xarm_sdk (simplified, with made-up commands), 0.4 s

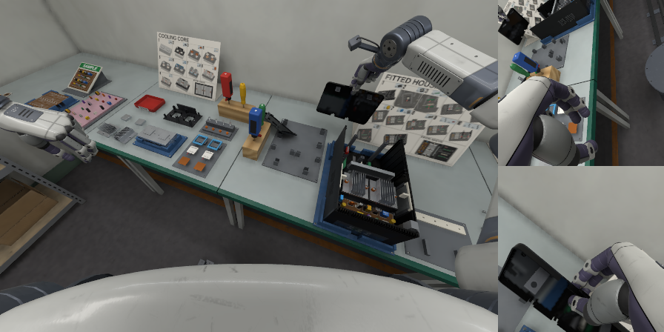R 719 -388 262, 3 2 -100, 95 -31 2, 0, tips 16 39 124, 23 54 125, 6 51 125, -10 42 56, -22 42 51. L 391 430 277, 0 0 -100, -8 100 0, 30, tips 15 -24 124, 23 -69 125, 7 -69 125, -10 -40 66, -22 -39 60. Base. Head 0 54. Camera 123 1 609, 58 0 -81, 0 -100 0
right.set_servo_cartesian([718.7, -388.1, 261.8, 178.7, -1.3, 71.7])
right.set_gripper_position(0)
right.move_thumb(15.6, 39.1, 124.0)
right.move_index(23.2, 53.5, 124.8)
right.move_middle(6.3, 51.2, 125.2)
right.move_ring(-10.5, 42.2, 56.0)
right.move_little(-22.2, 42.4, 50.8)
left.set_servo_cartesian([390.8, 430.1, 276.7, -180.0, 0.1, -175.2])
left.set_gripper_position(263)
left.move_thumb(15.0, -24.3, 124.3)
left.move_index(23.4, -69.3, 125.2)
left.move_middle(6.5, -68.9, 124.9)
left.move_ring(-10.1, -40.0, 66.1)
left.move_little(-21.7, -39.1, 59.5)
base.move(0.0, 0.0, 0.0)
head.move(0.1, 54.4)

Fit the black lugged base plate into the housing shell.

right.set_servo_cartesian([652.6, -472.3, 272.1, 178.4, -2.3, 74.4])
right.move_thumb(14.7, 47.1, 121.0)
right.move_index(22.7, 50.7, 123.7)
right.move_middle(5.7, 46.3, 122.7)
right.move_ring(-10.7, 42.3, 55.9)
right.move_little(-21.8, 42.3, 50.7)
left.set_servo_cartesian([390.3, 429.7, 277.2, -180.1, 0.1, -175.2])
left.set_gripper_position(265)
left.move_thumb(15.4, -24.1, 124.8)
left.move_middle(6.6, -69.0, 124.9)
left.move_ring(-10.1, -39.8, 65.7)
left.move_little(-21.5, -39.1, 59.6)
head.move(0.0, 54.3)
